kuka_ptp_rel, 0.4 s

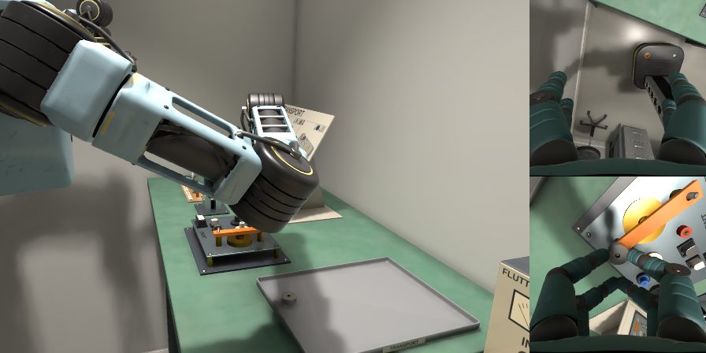R joints 56 20 -62 93 -122 102 117, 474 -51 75, 3 3 -100, -55 84 1, 17, tips 19 -16 129, 19 17 130, -19 5 126, -19 -5 126. L joints 118 103 -88 133 -73 116 -56, 281 382 273, 0 0 -100, 0 -100 0, 112, tips 19 66 131, 19 -66 131, -19 -66 131, -19 66 131. Torso joints 682. Base. Camera 11 -693 373, 57 78 -26, 81 -58 2

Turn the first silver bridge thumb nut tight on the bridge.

R: PTP_REL {A1 -0.57, A2 -0.15, A3 0.81, A4 -0.06, A5 -0.79, A6 0.50, A7 5.93}
R: GRIP(2.4)
